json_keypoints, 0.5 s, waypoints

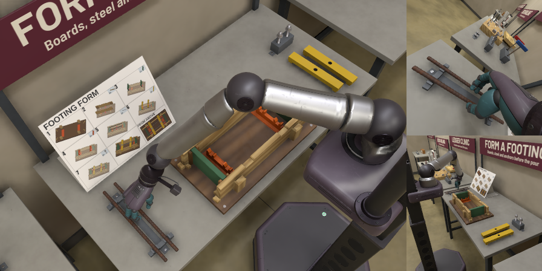R 455 527 884, 0 -1 -100, 0 100 -1, 31, tips 15 24 124, 23 70 125, 6 70 125, -10 40 66, -21 39 60. Base. Camera -46 714 2154, 38 -35 -85, -69 -72 -1
{"arm": {"points": [455.8, 528.0, 1004.3, 455.6, 501.9, 884.4, 455.3, 552.8, 884.2], "thumb": [14.8, 24.0, 124.2], "index": [23.4, 70.1, 125.3], "middle": [6.2, 69.7, 125.4], "ring": [-10.1, 40.2, 66.1], "little": [-21.3, 39.5, 59.5]}, "base": [0.0, 0.0, 0.000]}

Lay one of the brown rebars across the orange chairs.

{"arm": {"points": [455.7, 526.8, 965.6, 456.0, 501.3, 845.6, 455.8, 552.1, 845.6], "thumb": [14.9, 23.9, 124.2], "middle": [6.2, 69.4, 125.4], "ring": [-10.2, 40.2, 65.6], "little": [-21.0, 39.5, 59.6]}}
